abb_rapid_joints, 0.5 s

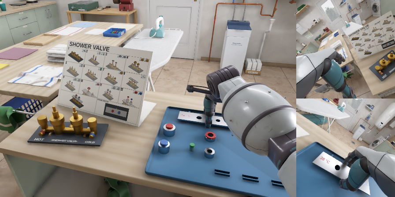R joints 118 57 -77 83 65 -64 33, 918 -417 24, 0 0 -100, 100 -6 0, 53, tips 22 21 153, 34 95 155, 9 95 154. L joints 132 67 -57 113 81 -98 42, 673 349 314, 0 0 -100, -100 0 0, 119, tips 21 14 152, 30 -130 154, 6 -130 154. Torso joints 274. Camera 165 -341 547, 84 19 -51, 22 -98 -1
T_ROB_R: MoveAbsJ [117.8,56.7,-76.5,83.5,65.2,-63.6,33.0], vmax, fine, tool0;
T_ROB_R: g_MoveTo 53.2;
T_ROB_R: Set_thumb [22.1,21.4,153.0];
T_ROB_R: Set_index [33.8,94.8,154.5];
T_ROB_R: Set_middle [9.3,95.2,154.2];
T_ROB_L: MoveAbsJ [132.4,66.8,-57.4,113.2,80.6,-98.0,42.4], vmax, fine, tool0;
T_ROB_L: g_MoveTo 119.0;
T_ROB_L: Set_thumb [21.5,13.7,151.9];
T_ROB_L: Set_index [29.9,-129.6,153.6];
T_ROB_L: Set_middle [5.8,-130.1,154.5];
Set_torso [274.3];

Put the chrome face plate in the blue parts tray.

T_ROB_R: MoveAbsJ [118.0,56.7,-76.4,83.6,65.2,-63.9,33.0], vmax, fine, tool0;
T_ROB_R: g_MoveTo 65.6;
T_ROB_R: Set_thumb [21.7,14.5,153.0];
T_ROB_R: Set_index [34.0,102.1,154.6];
T_ROB_R: Set_middle [9.3,102.7,154.4];
